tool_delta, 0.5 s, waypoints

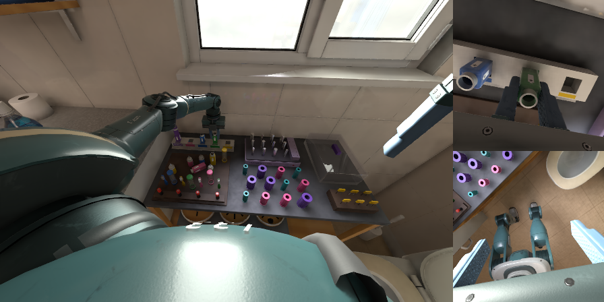R 267 137 105, 0 100 0, 85 0 -53, 110. L -62 542 616, 0 100 1, 100 0 -8, 24. Base. Head 32 47. Camera 604, 0 73 68, 100 0 0

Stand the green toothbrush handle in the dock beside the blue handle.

L500500512500500500498 B500500500
